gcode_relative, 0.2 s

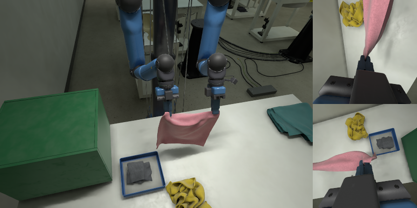R 455 -120 1136, 48 -2 -88, -5 -100 -1, 5. L 485 97 1133, 46 -2 -89, -87 16 -46, 5. Base. Camera 930 -285 1731, -67 15 -73, 22 98 1

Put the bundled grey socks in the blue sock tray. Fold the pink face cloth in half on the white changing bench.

T1 G91 G1 X13.5 Y4.8 Z16.6 A-1.6 B-1.3 C3.5 S4.1
T2 G91 G1 X-1.2 Y11.3 Z17.8 A-2.1 B-1.6 C3.8 S0.0
